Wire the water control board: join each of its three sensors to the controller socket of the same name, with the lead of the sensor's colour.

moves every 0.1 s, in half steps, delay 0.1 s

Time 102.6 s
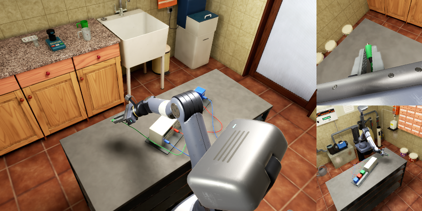C543 R448724457417555504504500600014e530638403

R597506456500510500500
R597504454499510498500
R595504455497510499500
R597504456498510501500
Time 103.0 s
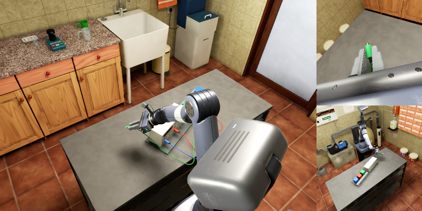C543 R469724446417555510512500599014e541629394

R598504458500510500500
R598504458499510498500
R598504464499510498500
R601506476500510500500
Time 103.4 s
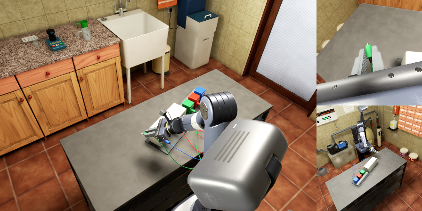C543 R490724436418555517520500598014e551623384

R604504496500510500500
R605504519498512501500
R600504543497512499500
R594504562499510498500
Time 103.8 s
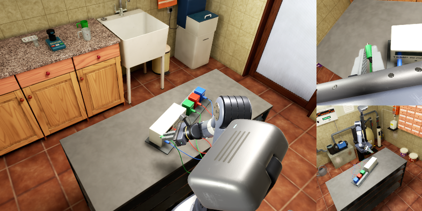C543 R513724433420555524529500596014e560621380

R587506575500510500500
R583510581500512500500
R581516583500512500500
R579522582500512500500
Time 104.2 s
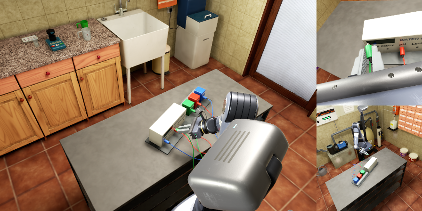C543 R532724447422555530536500593014e568624387

R576528580500512500500
R574534581502512499500
R568542581500512500500
R555550581500512500500
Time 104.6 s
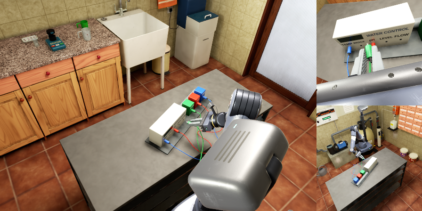C543 R549730464425555537544500590014e577631399

R530566579499512498500
R501578575499512498500
R477576560502510499500
R469568546502510499500
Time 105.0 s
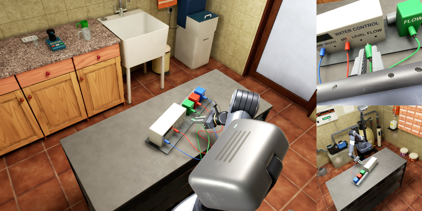C543 R556743480428555543551500586014e582643413

R469552533500508500500
R476538524
R488522514500502500500
hold
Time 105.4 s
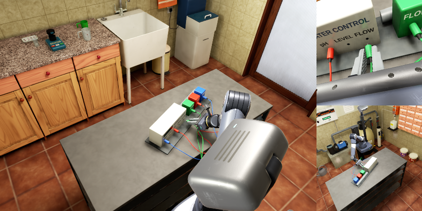C543 R550754488431555547556500583014e580652421

hold
hold
hold
hold
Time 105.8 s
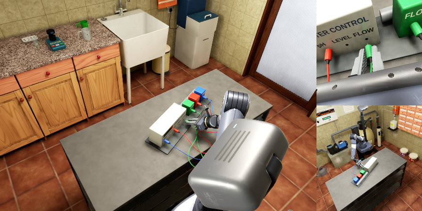C543 R549755488431555547556500583014e579652421

hold
R496504506
R492502509
R491502511
R493502511
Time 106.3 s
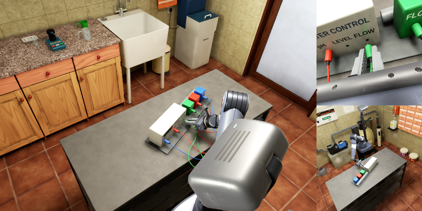C543 R548755489431555547556500583014e578652422

R492504509
R492504509
R491504511
R489502512
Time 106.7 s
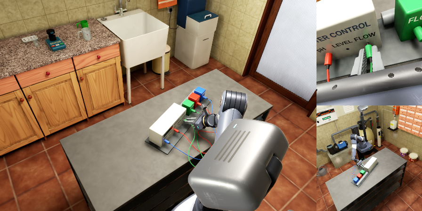C543 R546755490431555547556500583014e577652422

R484502516
R477502520
R475504521
R476504523
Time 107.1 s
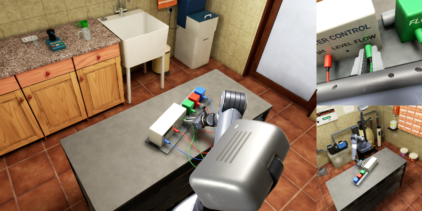C543 R544754491431556546556500583014e576652423

hold
hold
R491504511
R500502506
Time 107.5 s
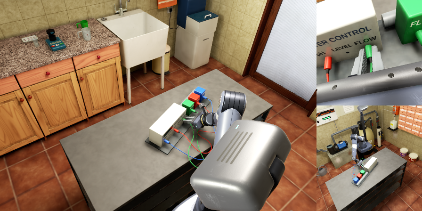C543 R544754491431556546556500583014e576653423

R503502503
R503502501
R503502501501500502500
hold
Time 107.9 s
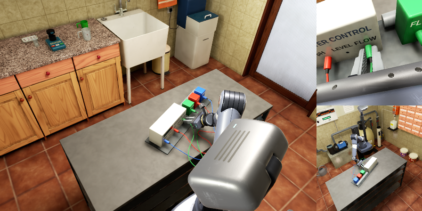C543 R544755491431555547556500583014e576653423

hold
R503502501500500500513
hold
hold
hold
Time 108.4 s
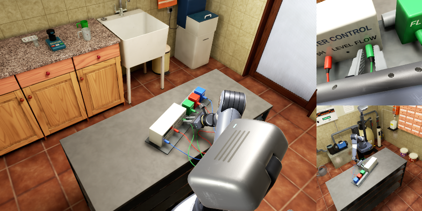C543 R545754491431555547556500583026e576652422

R505494503
R508476499
R517454493
R527438485
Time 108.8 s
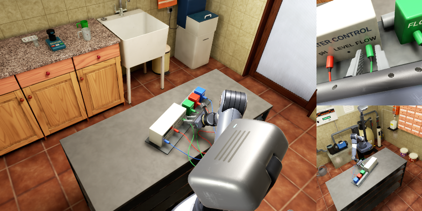C543 R546752490431555547556499583027e577650421

R538428480
R548422472
R549426469
R548434472
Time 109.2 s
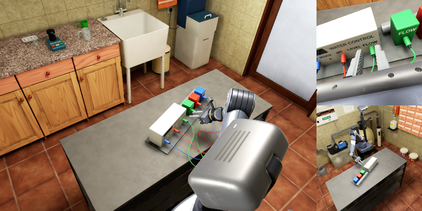C543 R553736485431555547557499582027e579640410

R541450478
R532462483
R522478489
R510494497
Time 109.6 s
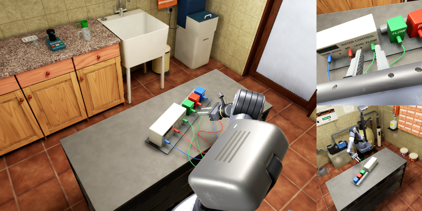C543 R562723479431555547557500582027e580633400

hold
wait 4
R502504506
hold
hold
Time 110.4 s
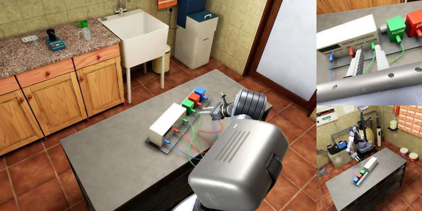C543 R564722478431555547556500583027e581632399

hold
hold
hold
hold
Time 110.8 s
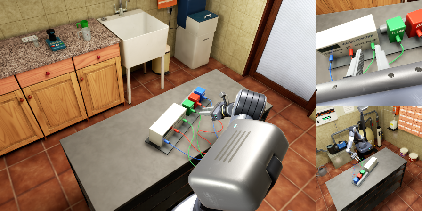C543 R564722478431555547556500583027e581632399

hold
hold
hold
hold
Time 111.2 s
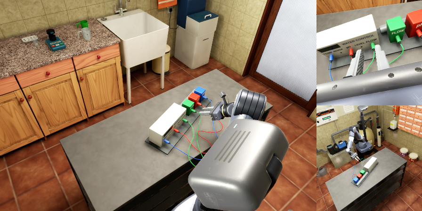C543 R564722478431555547556500583027e581632399

done
